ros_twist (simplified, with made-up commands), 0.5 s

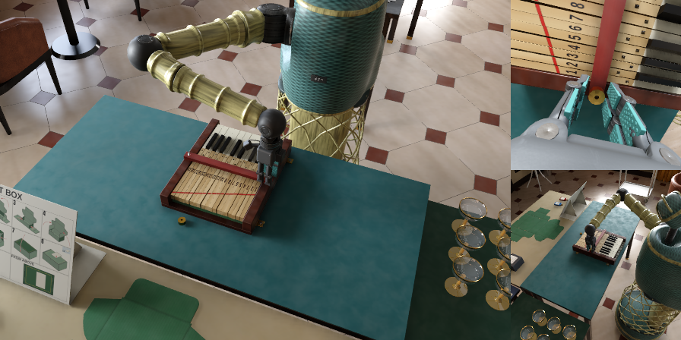R 608 -79 893, -1 -2 -100, -98 19 0, 34. Base. Camera 1642 158 2050, -66 -18 -73, -28 96 2

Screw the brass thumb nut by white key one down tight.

twist: {linear: {x: 0.000, y: 0.000, z: 0.001}, angular: {x: 0.01, y: 0.02, z: 1.94}}
gripper: {position: 0.034}
cmd_vel: {linear: {x: 0.000, y: 0.000}, angular: {z: 0.000}}
